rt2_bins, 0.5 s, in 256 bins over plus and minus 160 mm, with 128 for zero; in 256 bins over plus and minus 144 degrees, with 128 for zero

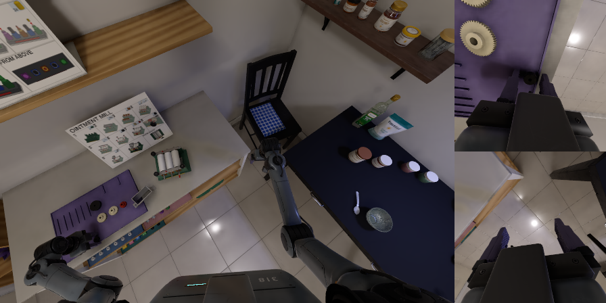R 469 -208 97, 0 0 -100, 0 -100 0, 94. L 117 685 25, 0 0 -100, -87 -50 0, 42. Base. Camera 216 -3 920, 36 -2 -93, -6 -100 0

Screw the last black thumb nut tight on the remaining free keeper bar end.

0 128 128 128 128 128 128 0 128 128 128 128 128 128 255 128 128 128
